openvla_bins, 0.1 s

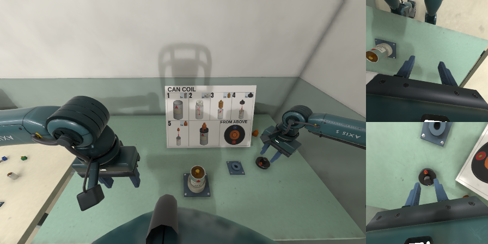R 355 140 553, 0 75 67, -52 -57 64, 34. L -154 155 341, 0 75 66, -100 2 -1, 60. Base. Camera 1345, 0 -75 -66

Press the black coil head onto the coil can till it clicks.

128 131 132 128 128 128 72 128 128 128 128 128 128 139 128 128 128
